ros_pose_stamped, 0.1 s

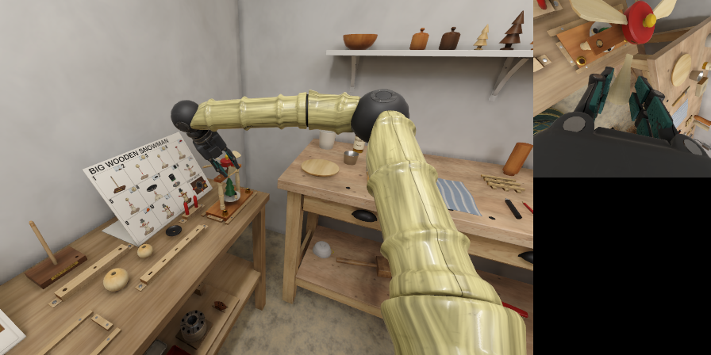R 837 -311 1056, 17 -51 -84, -13 -86 49, 38. Base. Head -31 28. Camera 129 -47 1412, 76 -45 -48, -51 -86 0
pose: {position: {x: 0.8366, y: -0.3111, z: 1.0557}, orientation: {x: 0.959, y: -0.043, z: 0.098, w: 0.261}}
gripper: {position: 0.0376}
base: {forward: 0.0000, left: 0.0000, turn_left: 0.000}
head: {pan: -0.537, tilt: 0.496}

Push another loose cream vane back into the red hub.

pose: {position: {x: 0.8425, y: -0.3133, z: 1.0577}, orientation: {x: 0.958, y: -0.040, z: 0.100, w: 0.267}}
gripper: {position: 0.0000}
head: {pan: -0.535, tilt: 0.497}
